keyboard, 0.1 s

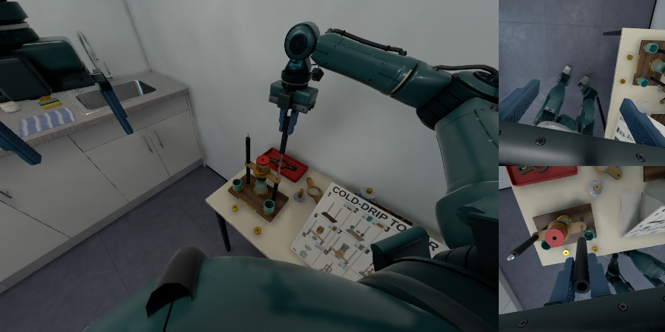R 109 269 427, 0 100 -1, 77 0 -64, 17. L -258 152 212, 0 100 0, 79 0 61, 110. Base. Head -18 45. Camera 666, 0 71 71, 100 0 0

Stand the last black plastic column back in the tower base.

R> f2 x17
